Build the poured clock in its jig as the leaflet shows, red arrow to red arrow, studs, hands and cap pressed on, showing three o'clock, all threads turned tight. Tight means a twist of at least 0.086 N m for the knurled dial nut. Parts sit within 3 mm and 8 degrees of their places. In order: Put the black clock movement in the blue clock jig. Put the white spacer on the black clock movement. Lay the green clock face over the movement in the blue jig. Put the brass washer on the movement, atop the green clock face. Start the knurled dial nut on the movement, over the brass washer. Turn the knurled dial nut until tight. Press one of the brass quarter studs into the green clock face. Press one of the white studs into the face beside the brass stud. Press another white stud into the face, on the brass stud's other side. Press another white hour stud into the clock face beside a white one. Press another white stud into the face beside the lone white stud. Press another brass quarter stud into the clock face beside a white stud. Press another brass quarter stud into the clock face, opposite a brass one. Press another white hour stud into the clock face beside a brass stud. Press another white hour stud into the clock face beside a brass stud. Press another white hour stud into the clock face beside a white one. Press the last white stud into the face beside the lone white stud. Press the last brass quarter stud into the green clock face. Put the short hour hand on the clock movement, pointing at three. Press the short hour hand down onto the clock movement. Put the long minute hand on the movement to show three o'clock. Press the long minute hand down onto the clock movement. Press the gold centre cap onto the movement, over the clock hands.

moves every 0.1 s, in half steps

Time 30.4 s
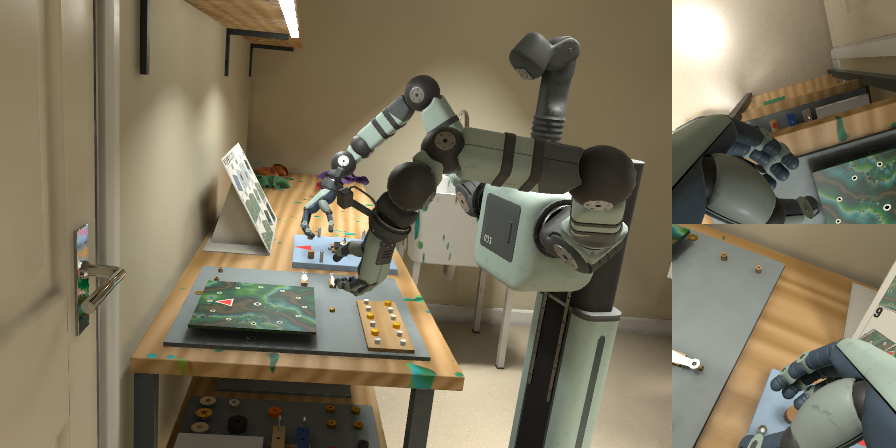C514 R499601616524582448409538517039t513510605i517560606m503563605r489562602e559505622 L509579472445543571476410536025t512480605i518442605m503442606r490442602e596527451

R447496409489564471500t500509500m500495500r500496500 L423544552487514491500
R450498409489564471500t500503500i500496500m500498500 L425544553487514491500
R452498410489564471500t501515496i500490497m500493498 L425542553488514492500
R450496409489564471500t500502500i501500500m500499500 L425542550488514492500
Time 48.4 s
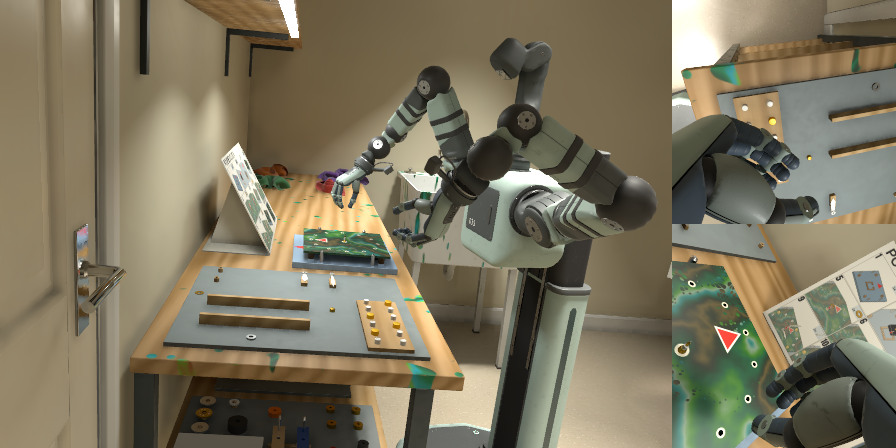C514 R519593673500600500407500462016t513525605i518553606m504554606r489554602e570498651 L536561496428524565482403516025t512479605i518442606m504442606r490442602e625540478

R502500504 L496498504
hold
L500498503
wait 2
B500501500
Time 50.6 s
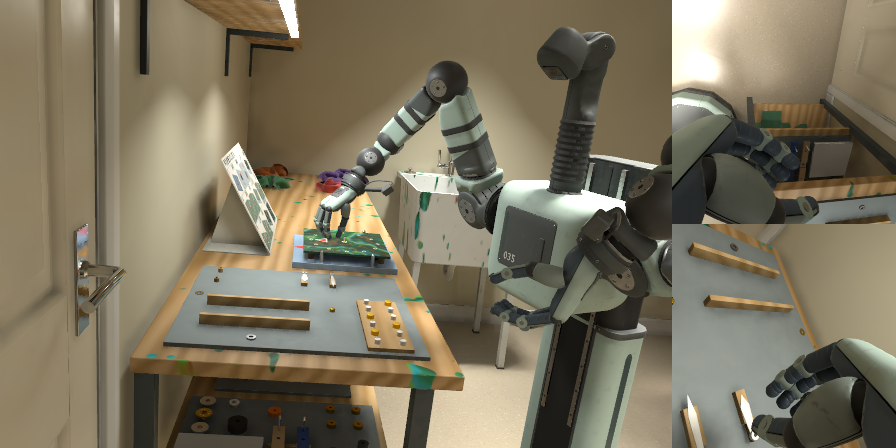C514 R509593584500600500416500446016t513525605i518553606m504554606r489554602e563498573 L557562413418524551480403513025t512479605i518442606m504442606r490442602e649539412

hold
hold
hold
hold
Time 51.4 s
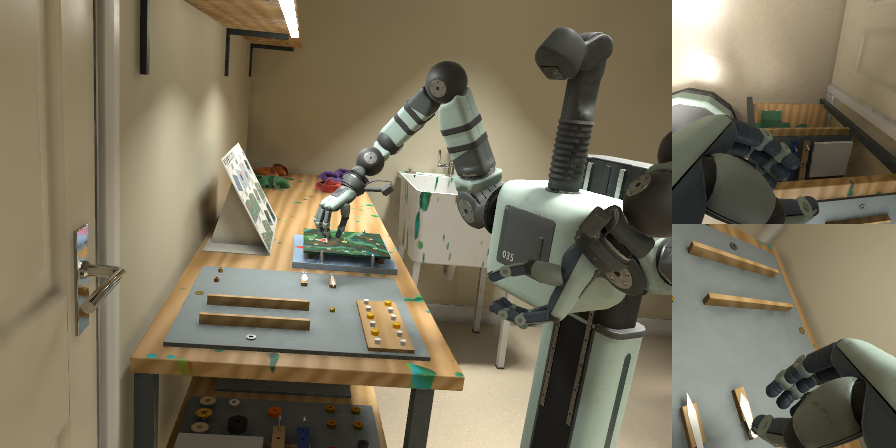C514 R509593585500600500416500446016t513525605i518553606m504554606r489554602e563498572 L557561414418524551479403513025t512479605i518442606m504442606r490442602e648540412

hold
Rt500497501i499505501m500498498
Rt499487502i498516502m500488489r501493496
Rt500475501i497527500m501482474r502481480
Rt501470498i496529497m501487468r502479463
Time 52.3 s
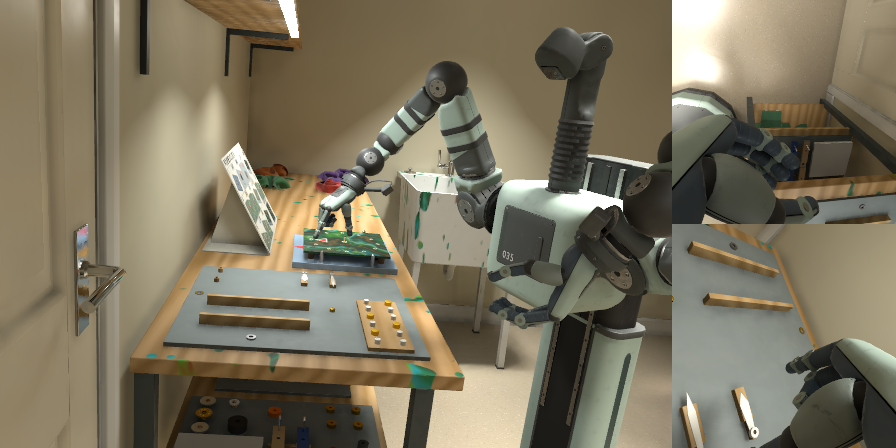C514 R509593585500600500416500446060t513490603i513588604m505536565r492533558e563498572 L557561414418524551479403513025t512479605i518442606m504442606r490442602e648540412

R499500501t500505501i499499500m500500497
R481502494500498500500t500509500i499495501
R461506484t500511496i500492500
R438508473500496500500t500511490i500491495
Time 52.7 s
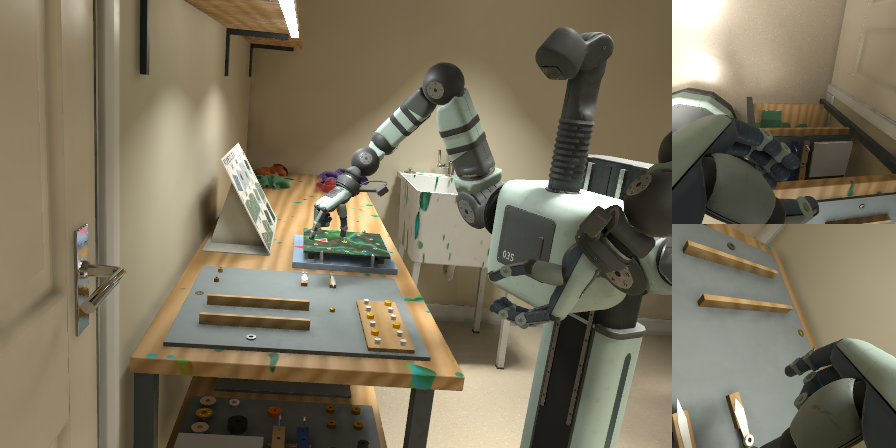C514 R505594583500600500416500445048t513498603i512583605m505536563r492533556e561499572 L557561414418524551480403513025t512479605i518442606m504442606r490442602e648539412

R422510467500494500500t500510488i500490491
R413512465499494501500t500510490i500491488
R410512462499494501500t501511495i501491491
R410512462499494501500t501510498i501491495
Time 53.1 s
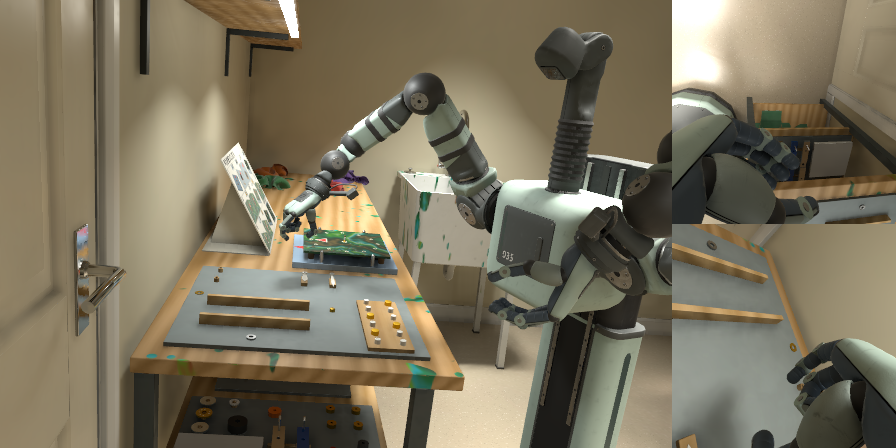C514 R486597575500600500419500441028t513512591i513569593m505536562r492533556e550506570 L557561414418524551479403513025t512479605i518442606m504442606r490442602e648540412

R410512462499494501500t500503500i501491499
R412512463500494500500t500502500i500496500
R413512462501494501500i500497500
R412512463500494503500
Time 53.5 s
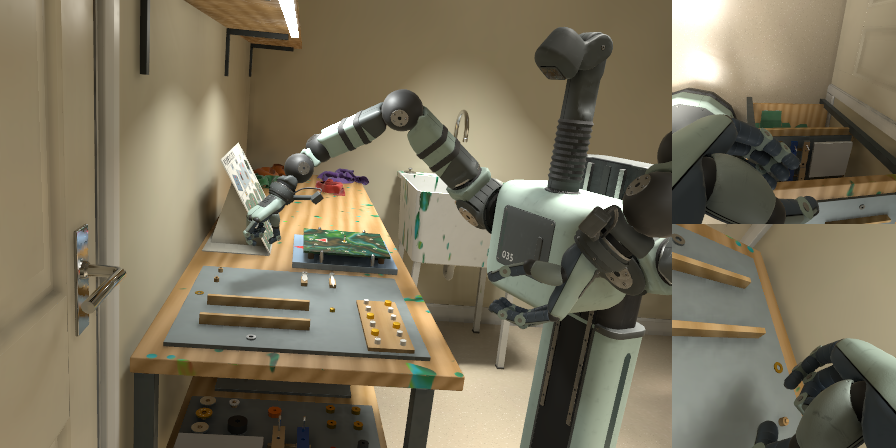C514 R469599567501600500422501438020t513516591i514562592m505536562r492533556e540516571 L557561414418524551479403513025t512479605i518442606m504442606r490442602e649540412

R410512462499492501500t500501500
R410516462499494501500t500502499i501495499m500500499r500500499
R415522463499494501500t500500499i500499500m500501500r500501500
R429532468500494503500i500501500m500501500
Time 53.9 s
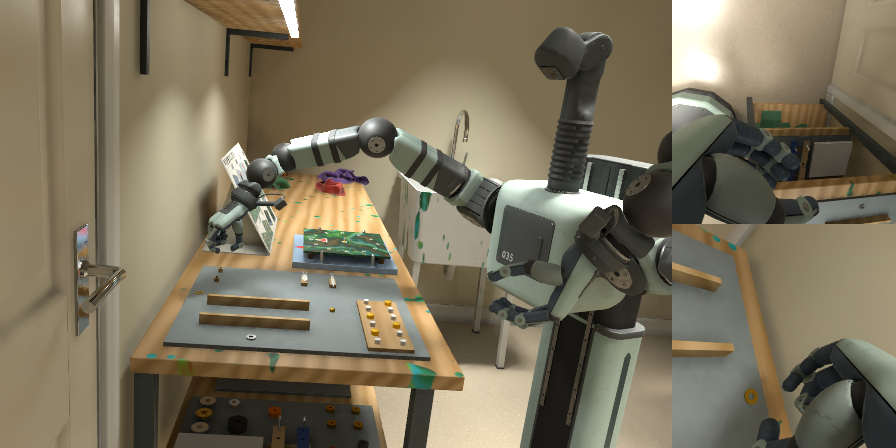C514 R446604557501600500425501433016t513518590i514559591m505537562r492534555e528534576 L557561414418524551479403513025t512479605i518442606m504442606r490442602e649540412

R445540477500496503500m500500501
R462546485
R474552493r500499500
R487550496
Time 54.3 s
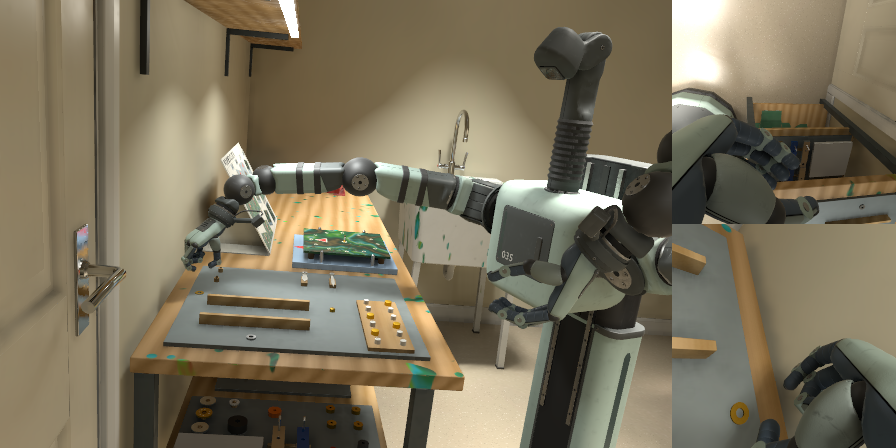C514 R437615553501600500427501432018t513518590i514561591m505537563r492534556e522558580 L557561414418524551479403513025t512479605i518442606m504442606r490442602e649540412

R494546500
R501528499
R504510501
hold
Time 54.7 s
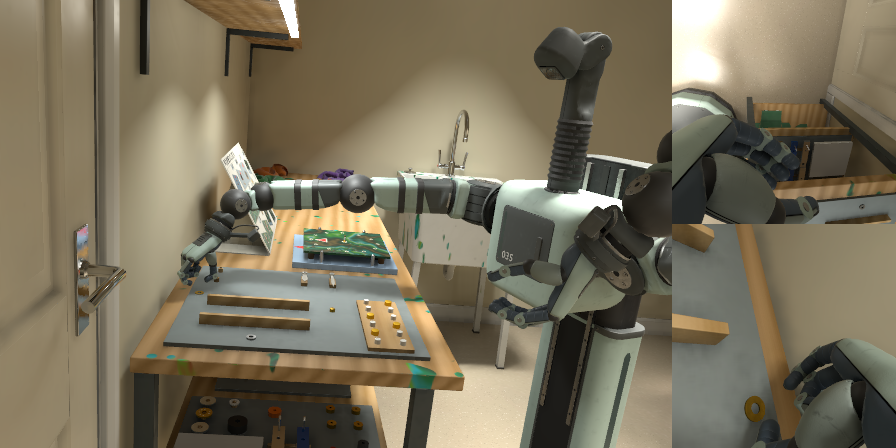C514 R435621553500600500427500432018t513517590i514561591m505537563r492533556e522565580 L557561414418524551479403513025t512479605i518442606m504442606r490442602e649540412

hold
hold
hold
R506498500
R507496498
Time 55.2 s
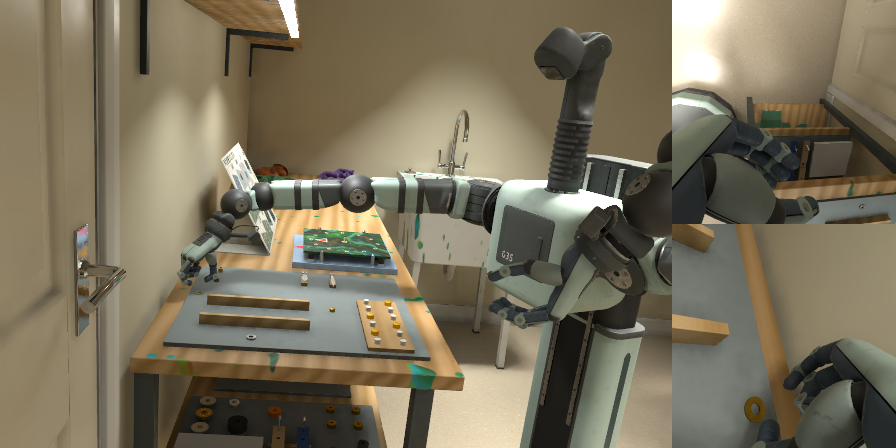C514 R435621553500600500426500432018t513517590i514561591m505537563r492533556e522565580 L557561414418524551479403513025t512479605i518442606m504442606r490442602e649540412

hold
hold
hold
R507514501
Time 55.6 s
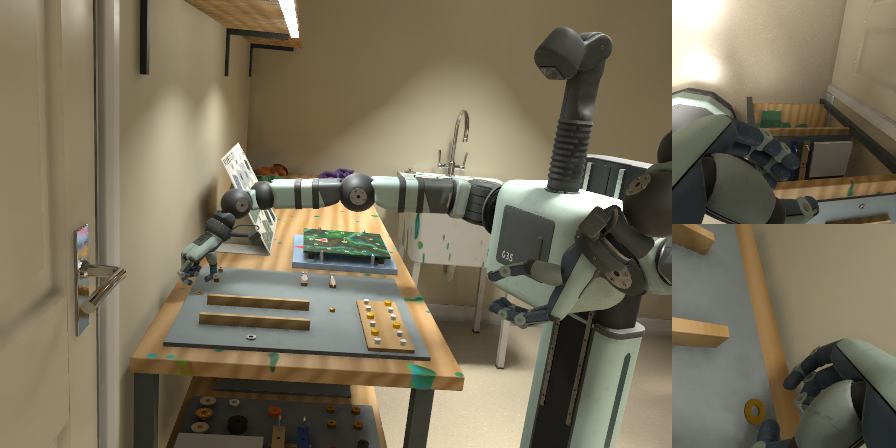C514 R436621553500600500427500432018t513517590i514561591m505537563r492533556e522565580 L557561414418524551479403513025t512479605i518442606m504442606r490442602e649540412

R507528501t500501500i500498500
R507528501t501504500i501495500
R504520501
R504512501500498500500t501504500i501495500
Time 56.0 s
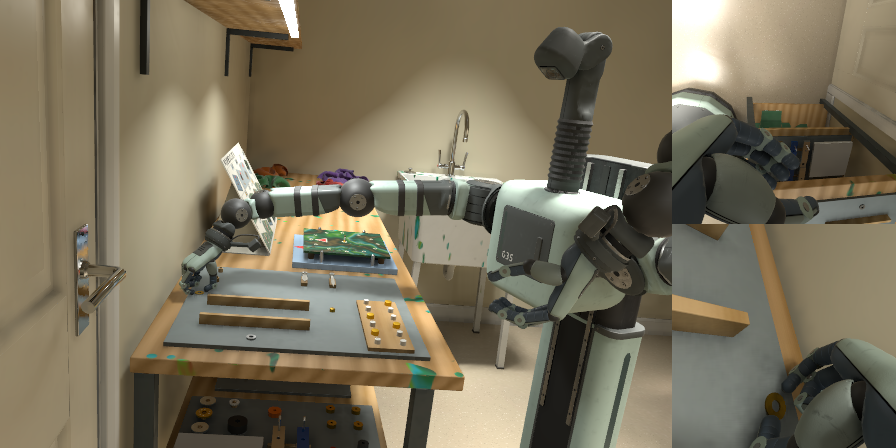C514 R436627552500600500427500432013t514521590i515556591m505537563r492533556e522568580 L557561414418524551479403513025t512479605i518442606m504442606r490442602e649540412

Ri500495500
Rt500502501
Rt500502501i500496501
Rt500503500i500496501
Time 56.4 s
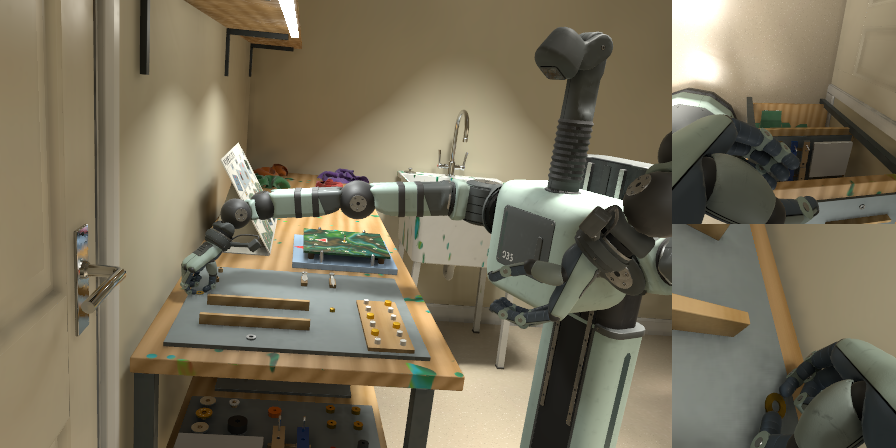C514 R436627552500600500427500432008t514524591i515552591m505537563r492533556e522569580 L557561414418524551480403513025t512479605i518442606m504442606r490442602e649540412

Rt500504500i500496501
Rt500501500i500499500
Rt500502499i500498499m500500499r500500499
Rt501504498i501496498m500500497r500500497
hold
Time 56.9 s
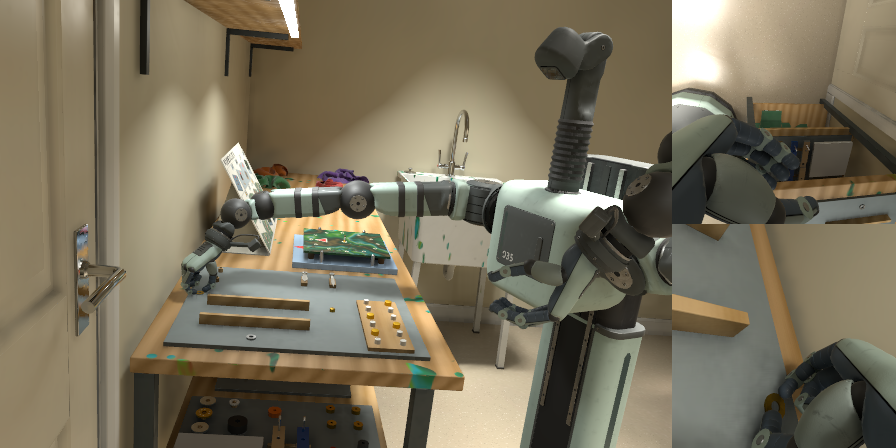C514 R436627552500600500427500432007t515524591i515551592m505537561r492533554e522569580 L557561414418524551479403513025t512479605i518442606m504442606r490442602e649540412

R506500503t500504498i501495498m500500497r500500497
R506492503m500500497r500500498
R506478503
R504456501m500500497r500500498
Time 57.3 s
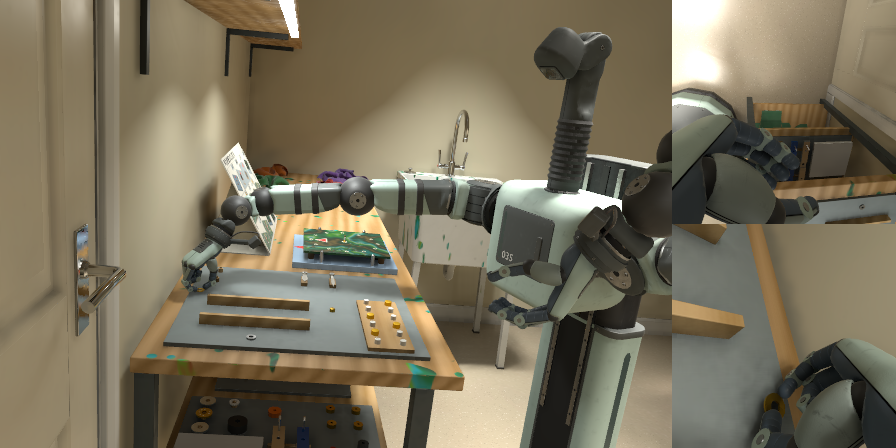C514 R436624553500600500427500432007t515524591i515551592m505537558r492533551e522567580 L557561414418524551479403513025t512479605i518442606m504442606r490442602e649540412

R506434503
R515418511
R527412524m500501498r500501499
R545432546
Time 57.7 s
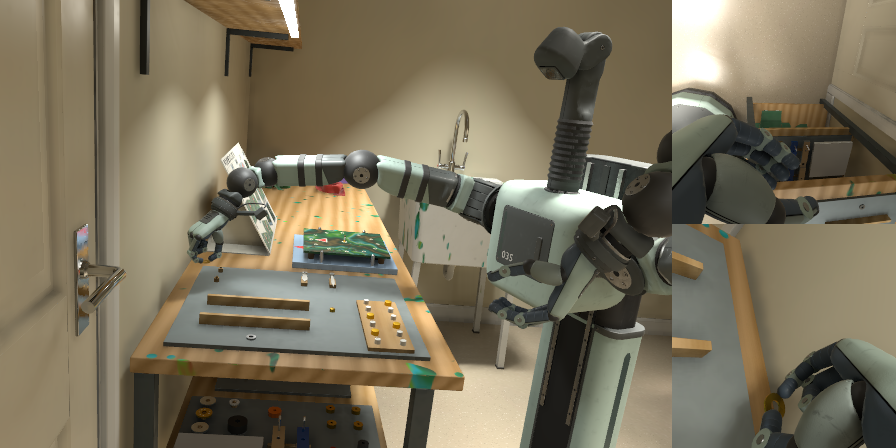C514 R439607556500600500427500432007t515524591i515551592m505537555r492534550e523551581 L557561414418524551479403513025t512479605i518442606m504442606r490442602e649540412

R560460568
R569480582r500501499
R574496586
R575502587
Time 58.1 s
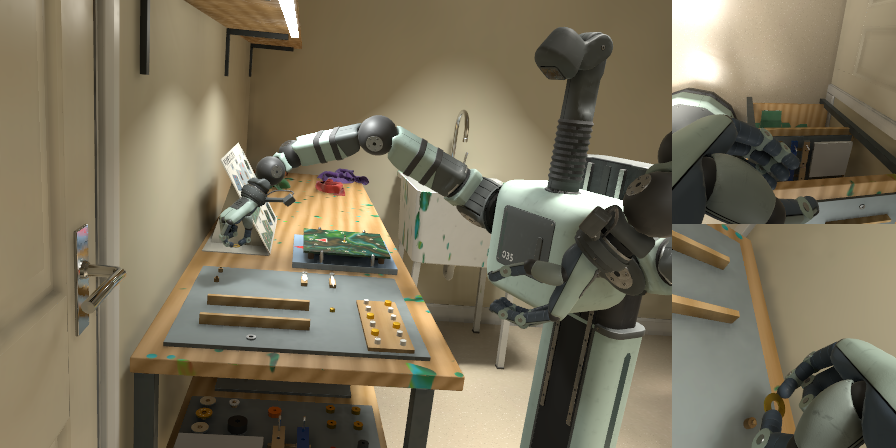C514 R454603574499600500427499432007t515524591i515551592m505538554r492535549e530530581 L557561414418524551479403513025t512479605i518442606m504442606r490442602e649540412

R574502586
R572502587
R572502587
R574500586
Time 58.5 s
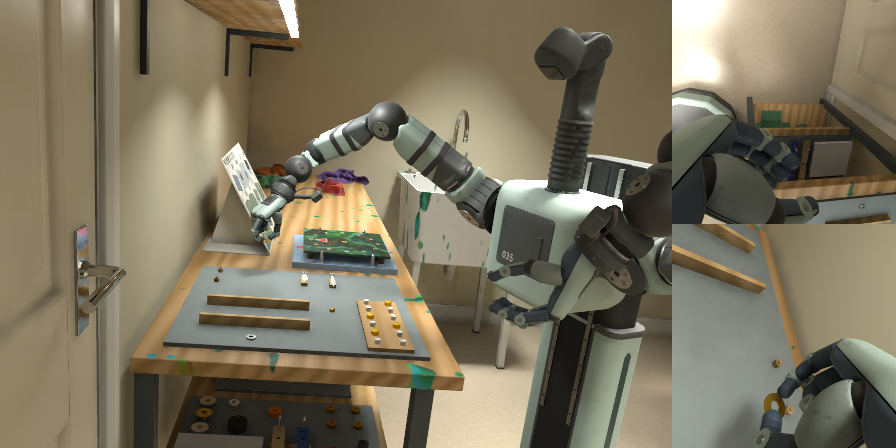C514 R470603593499600500427499432007t515524591i515551592m505538554r492535548e535522586 L557561414418524551479403513025t512479605i518442606m504442606r490442602e649540412

R574500586
R574502586
R572500584
R571500586
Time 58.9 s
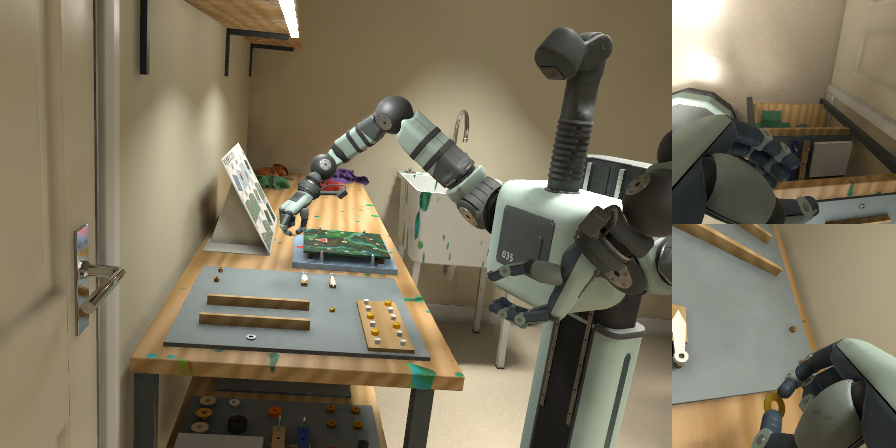C514 R486603611499600500427499432007t515524591i515551592m505538554r492535548e540519596 L557561414418524551479403513025t512479605i518442606m504442606r490442602e649540412

R572500587e527494557
R574500586e537490566
R574500586e537496563
R572500584
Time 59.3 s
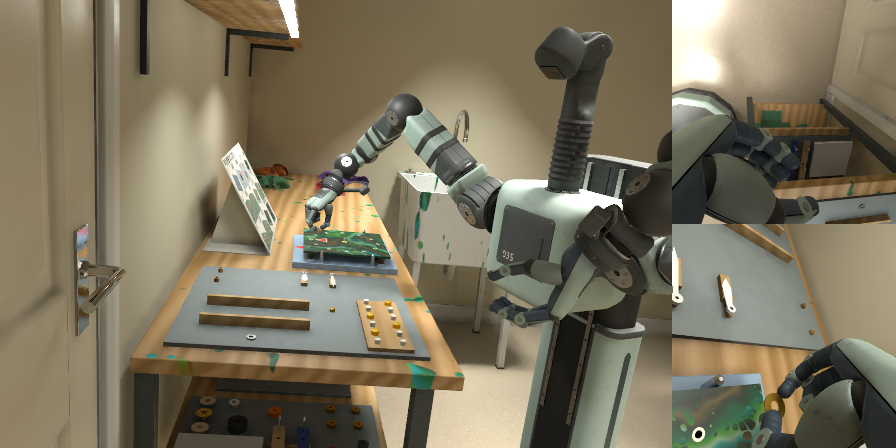C514 R502603630499600500427499432007t515524591i515551592m505538554r492535548e547517609 L557561414418524551479403513025t512479605i518442606m504442606r490442602e649539412

R572500584e535508559
R569502582e546506563
R565508575e542512557
R551514560
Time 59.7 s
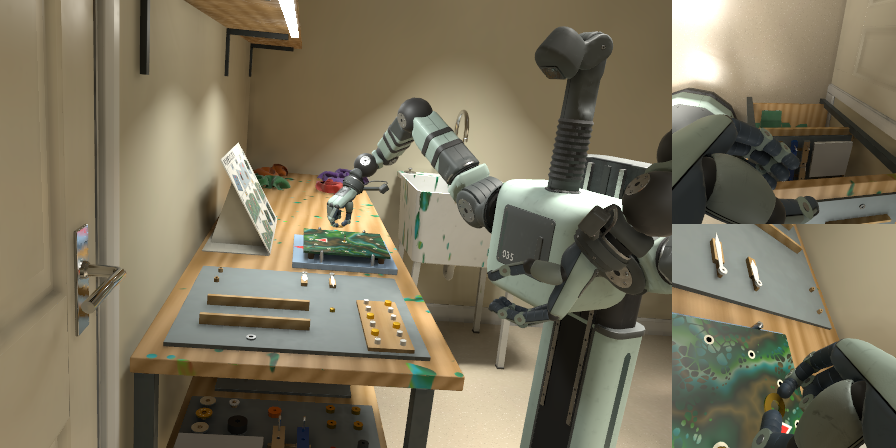C514 R514604645499600500427499432007t515524591i515551592m505538554r492535548e556519623 L557561414418524551479403513025t512479605i518442606m504442606r490442602e648539412

R536520541
R519516520
R507506507501500499500
hold
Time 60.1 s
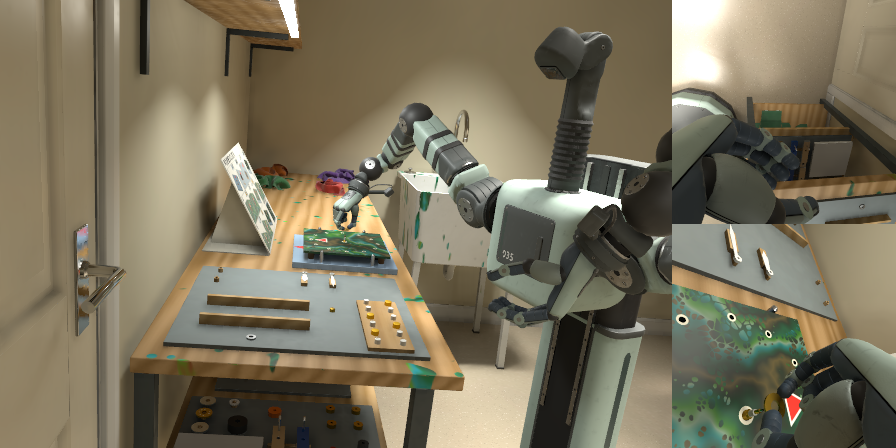C514 R519608651500600500427500432007t515524591i515551592m505538554r492535548e558522627 L557561414418524551479403513025t512479605i518442606m504442606r490442602e648539412

hold
hold
hold
R500498500
hold
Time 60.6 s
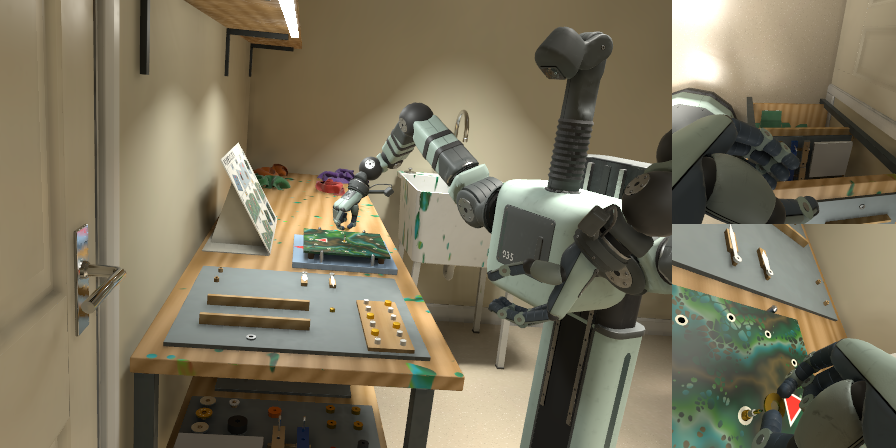C514 R519607651500600500427500432007t515524591i515551592m505538554r492535548e558522627 L557561414418524551479403513025t512479605i518442606m504442606r490442602e648539412

R500500500
hold
hold
hold
R503508500497500500500
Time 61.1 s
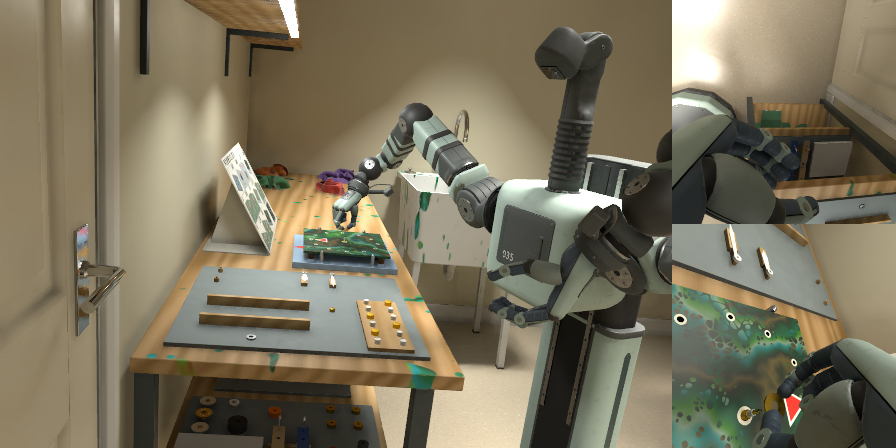C514 R519608651500600500427500432007t515524591i515551592m505538554r492535548e558522627 L557561414418524551479403513025t512479605i518442606m504442606r490442602e648539412

R503520500496500499500
R501526501496500499500
R501524501
R503520500
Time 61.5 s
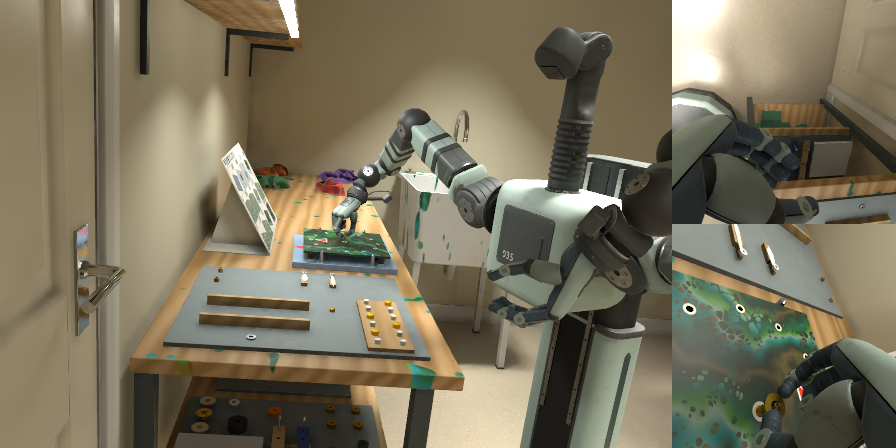C514 R519613651501600497427499432007t515524591i515551592m505538554r492535548e557526630 L557561414418524551479403513025t512479605i518442606m504442606r490442602e648539412

R503516500
R503514500
R503510500
hold
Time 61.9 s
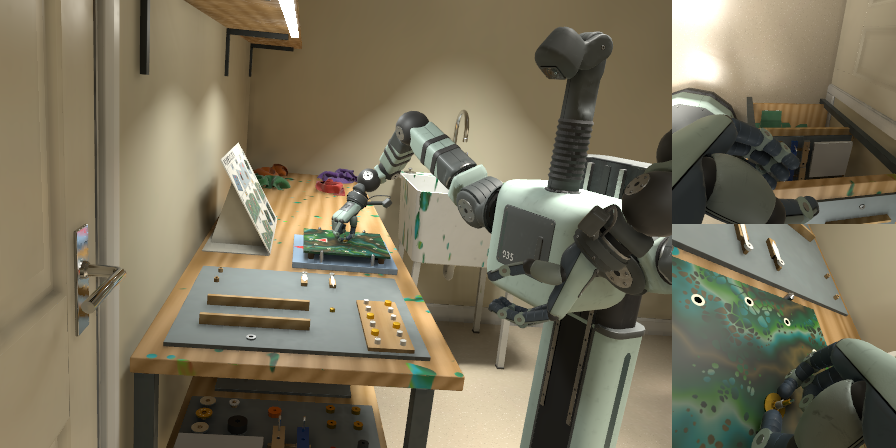C514 R519616651501600497427499432007t515524591i515551592m505538554r492535548e557528631 L557561414418524551479403513025t512479605i518442606m504442606r490442602e648539412

R500500500
hold
hold
hold
Rt500503499i500496498
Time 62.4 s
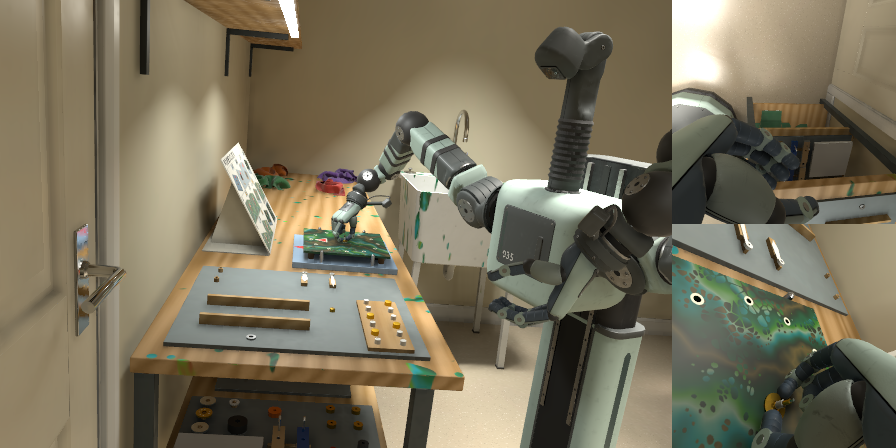C514 R519616651501600497427499432007t515524591i515551592m505538554r492535548e556528631 L557561414418524551479403513025t512479605i518442606m504442606r490442602e648539412

Rt500501500i500499500
Rt500499500i500501500
hold
Rt500499500i500502500
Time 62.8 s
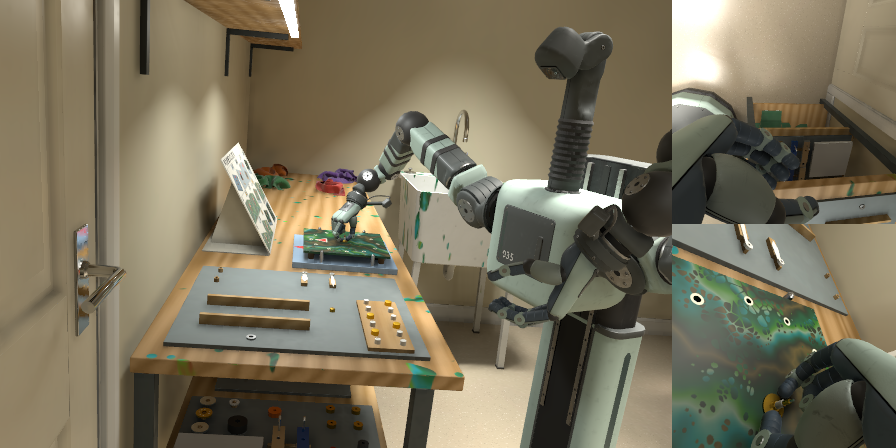C514 R519616651501600497427499432008t515524591i515552592m505538554r492535548e556528631 L557561414418524551479403513025t512479605i518442606m504442606r490442602e648539412

Rt499496500i499506500m500499503r500499503
Rt499497500m500500505r500499504
Rt500499500m500500505r500499505
Rm500500505r500500504
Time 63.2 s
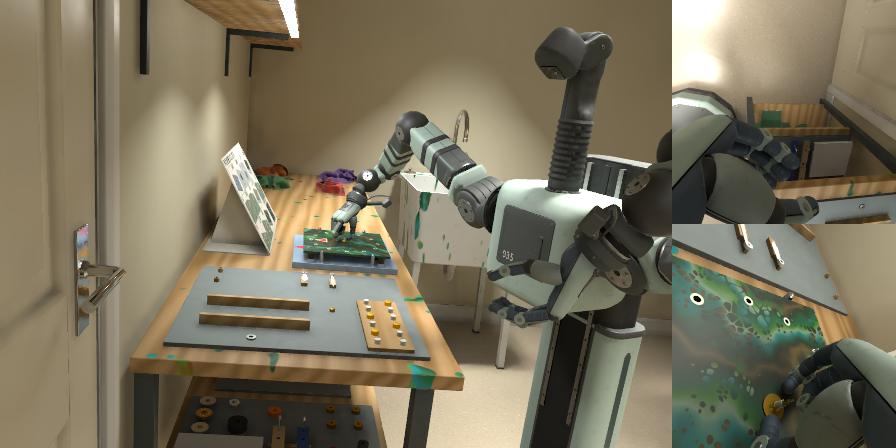C514 R519616651501600497427499432013t514521591i514557592m505537559r492534553e556528631 L557561414418524551479403513025t512479605i518442606m504442606r490442602e648539412

Rr500500503
hold
hold
hold
Le494506497
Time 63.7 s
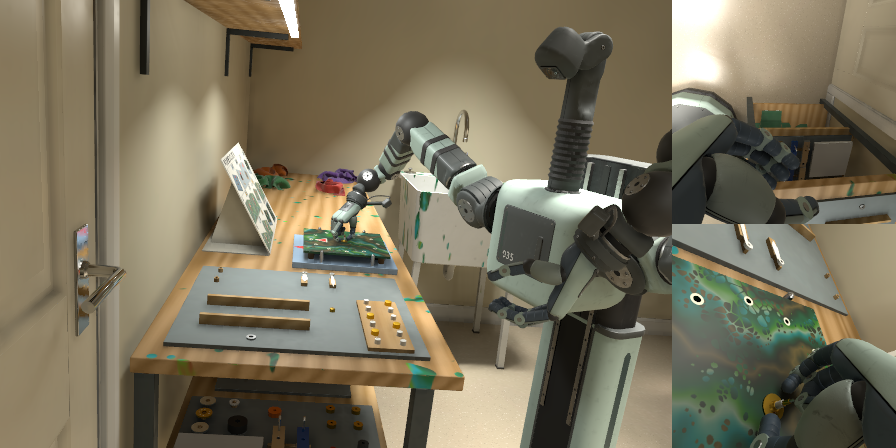C514 R519616651501600497427499432013t514521591i514558592m505537562r492534555e556528631 L557561414418524551479403513025t512479605i518442606m504442606r490442602e648539412

hold
Le493508496
hold
hold
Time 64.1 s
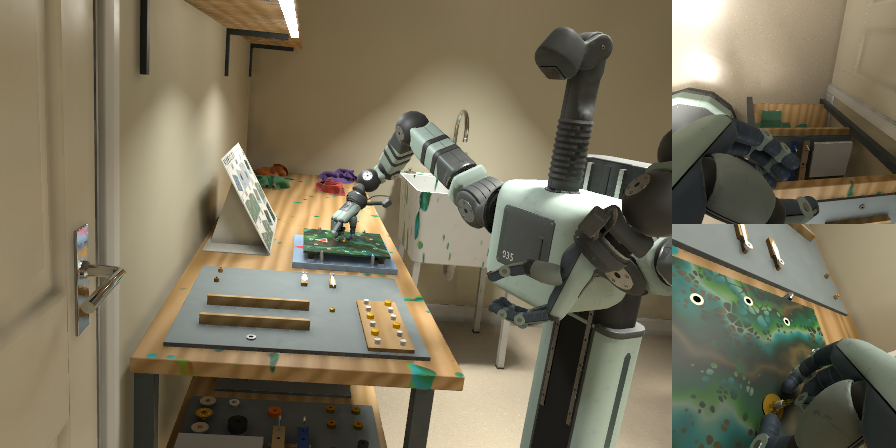C514 R519616651501600497427499432013t514521591i514558592m505537562r492534555e556528631 L557561414418524551479403513025t512479605i518442606m504442606r490442602e647541411

R503500500
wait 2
R503476500
R503452500
R503442500
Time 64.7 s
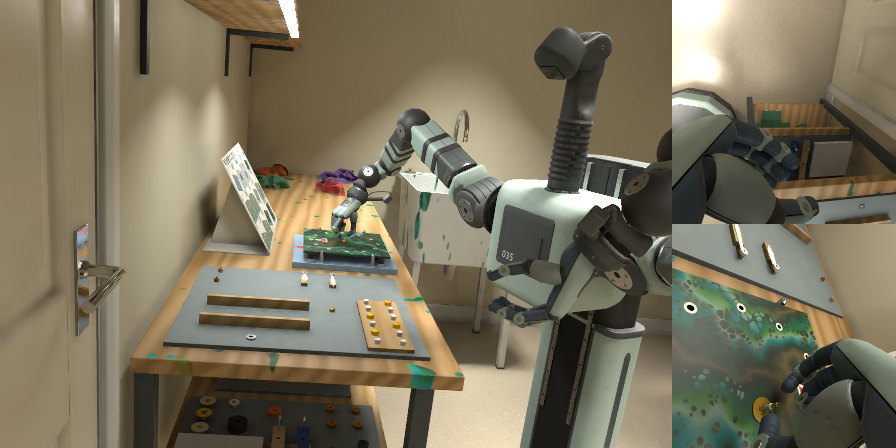C514 R519613651501600497427499432013t514521591i514558592m505537562r492534555e557525629 L557561414418524551479403513025t512479605i518442606m504442606r490442602e647541411

R503446500
R503468500
hold
hold
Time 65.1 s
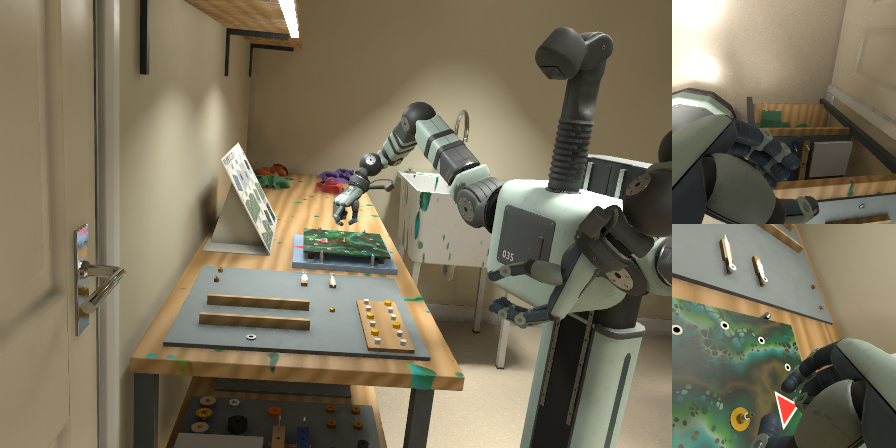C514 R519604651501600498427499432013t514521591i514558592m505537562r492534555e559522628 L557561414418524551479403513025t512479605i518442606m504442606r490442602e647541411

hold
hold
B501503500
B505512500
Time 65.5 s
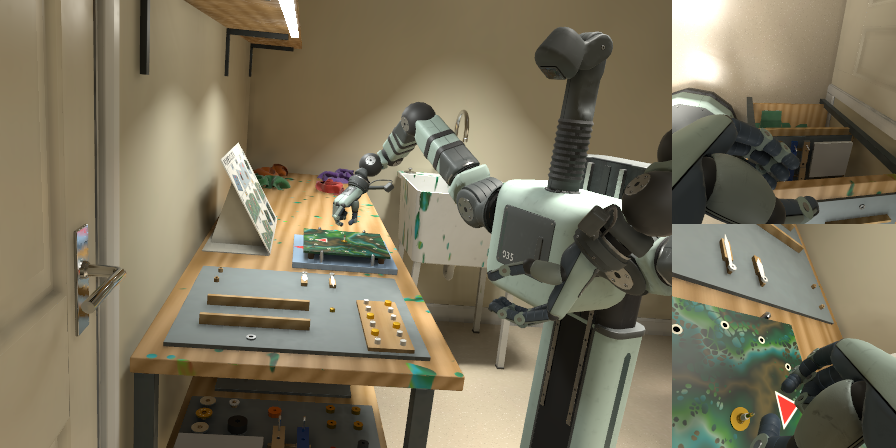C514 R519605651501600497427499432013t514521591i514558592m505537562r492534555e559522627 L557561414418525551479403513025t512479605i518442606m504442606r490442602e647541411

B510525499
B514538499
B517548499
B520554498
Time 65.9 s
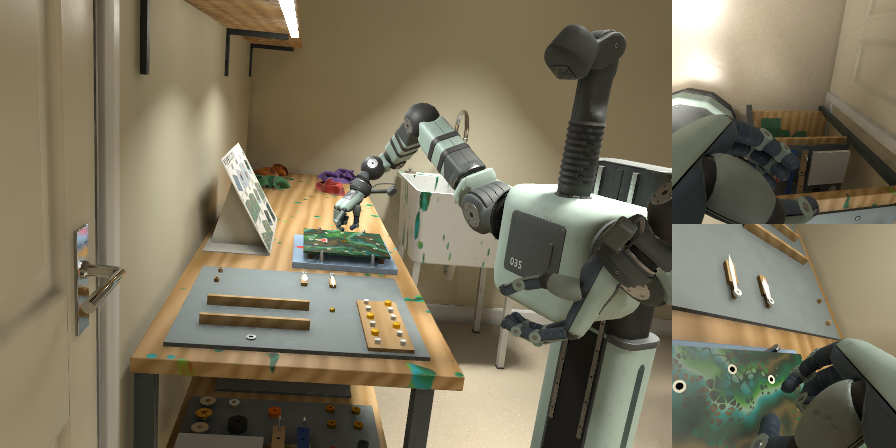C514 R520604635501600497427499432013t514521591i514558592m505537562r492534555e560521611 L557561398418524551479403513025t512479605i518442606m504442606r490442602e648541394

B521555498
B521554498
B519550498
B516542499
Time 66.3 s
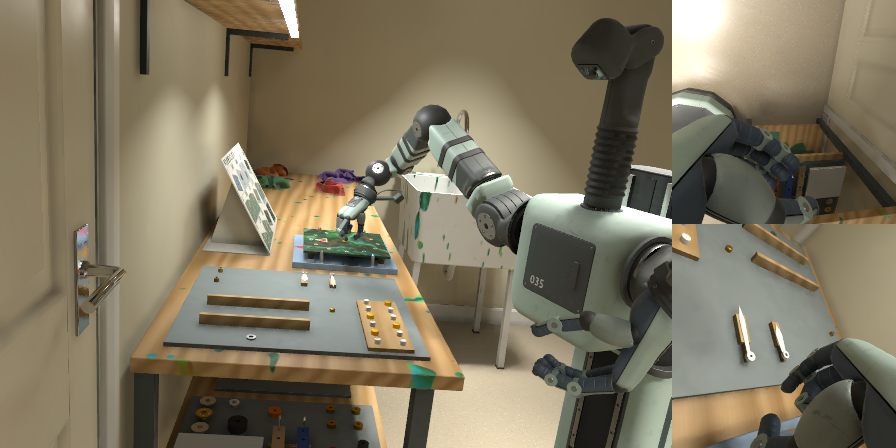C514 R522604610501600498426499432013t514521591i514558592m505537562r492534555e562522587 L557561372418524552479403513025t512479605i518442606m504442606r490442602e648541369

B511531499
B507519499
hold
hold
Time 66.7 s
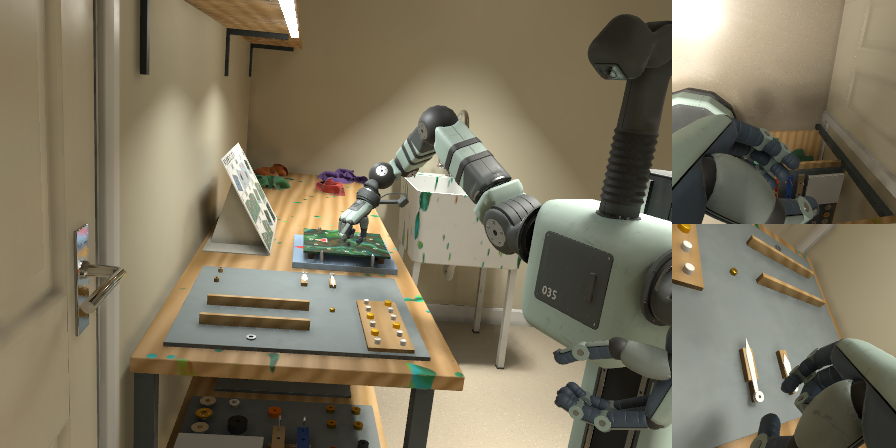C514 R523604600501600498426499432013t514521591i514558592m505537562r492534555e562522577 L558561362418524552480403513025t512479605i518442606m504442606r490442602e648541359

hold
hold
hold
hold
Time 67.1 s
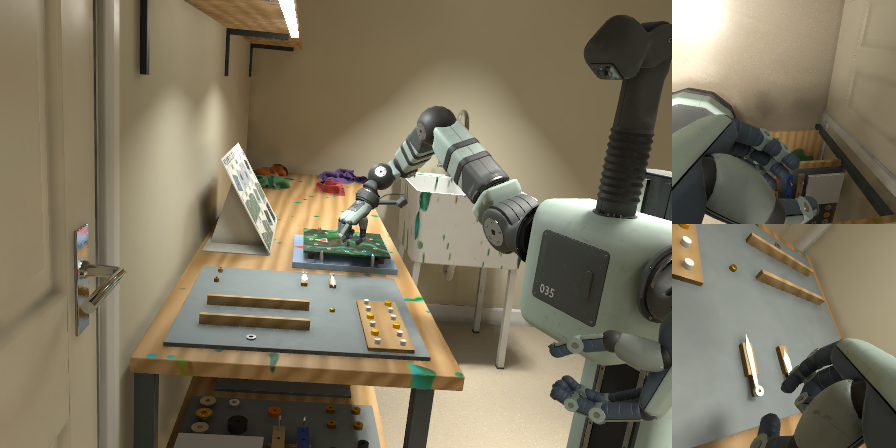C514 R522604601501600497426499432013t514521591i514558592m505537562r492534555e562522577 L557561363418524552480403513025t512479605i518442606m504442606r490442602e648541359

hold
hold
R490500478t500499500
R478500453t500497500i500503500
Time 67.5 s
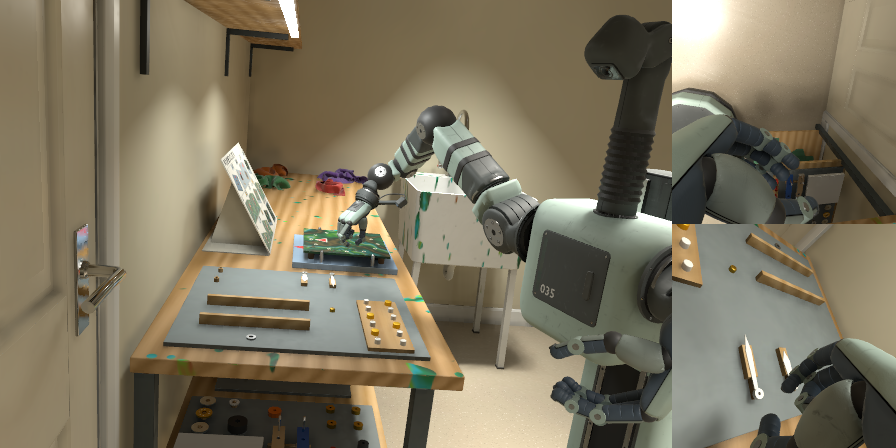C514 R521605599501600497426499432013t514521591i514558592m505537562r492534555e561521576 L558561364418524552480403514025t512479605i518442606m504442606r490442602e648541359

R465498428
R458498413
R454498407501500501500
R454498407
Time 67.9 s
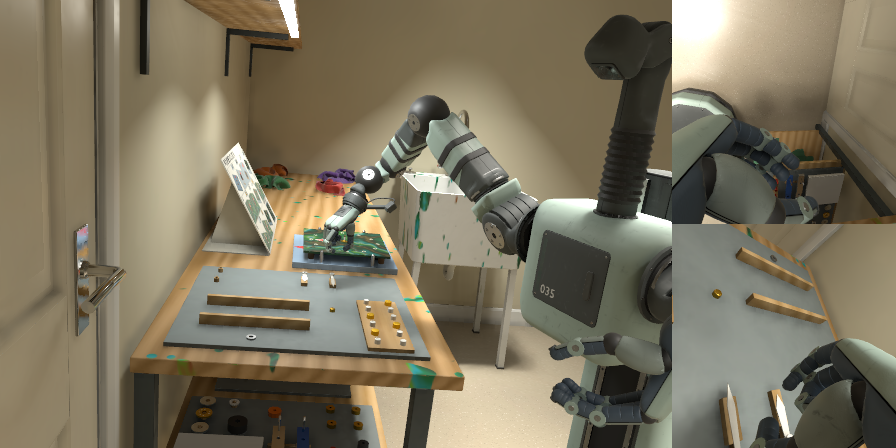C514 R512605581501600498426499432017t514519591i514560592m505537562r492534555e554516562 L557561363418524552479403513025t512479605i518442606m504442606r490442602e648541359

R454498407
R454498407
R454498407
R454498407
